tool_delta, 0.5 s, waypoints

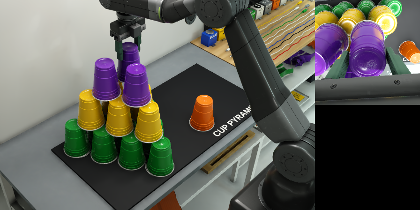R -77 783 1186, 0 100 0, 71 0 70, 66. Base. Camera 1143, 1 65 76, 100 -2 0

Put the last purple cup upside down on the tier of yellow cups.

R500501501500500500498 B500500500
